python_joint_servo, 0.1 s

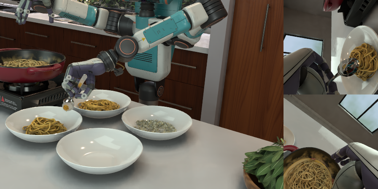R joints 113 36 -72 97 73 -103 65, 559 -131 306, 0 0 -100, 99 -17 0, 93, tips 15 -10 122, 21 103 119, 4 105 123, -13 105 119, -28 101 98. L joints 128 40 -140 90 90 -5 -15, 708 190 131, 63 12 -77, -43 88 -21, 0, tips 18 -32 105, 20 -49 107, 6 -31 90, -9 -33 100, -18 -32 71. Torso joints 354. Camera 1411 924 490, -78 -54 -32, -58 81 5
right.servo_j([1.977, 0.635, -1.255, 1.699, 1.275, -1.805, 1.128])
right.gripper.move(0.093)
right.move_thumb(0.015, -0.010, 0.122)
right.move_index(0.021, 0.103, 0.119)
right.move_middle(0.004, 0.105, 0.123)
right.move_ring(-0.013, 0.105, 0.119)
right.move_little(-0.028, 0.101, 0.098)
left.servo_j([2.239, 0.703, -2.440, 1.569, 1.564, -0.095, -0.255])
left.gripper.move(0.000)
left.move_thumb(0.018, -0.032, 0.105)
left.move_index(0.020, -0.049, 0.107)
left.move_middle(0.006, -0.031, 0.090)
left.move_ring(-0.009, -0.033, 0.100)
left.move_little(-0.018, -0.032, 0.071)
torso.move(0.354)

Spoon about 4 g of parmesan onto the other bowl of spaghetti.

right.servo_j([1.978, 0.635, -1.254, 1.700, 1.275, -1.806, 1.129])
left.servo_j([2.180, 0.819, -2.296, 1.584, 1.806, -0.216, -0.573])
left.move_thumb(0.017, -0.033, 0.104)
left.move_index(0.021, -0.046, 0.106)
left.move_middle(0.005, -0.034, 0.097)
left.move_ring(-0.008, -0.029, 0.095)
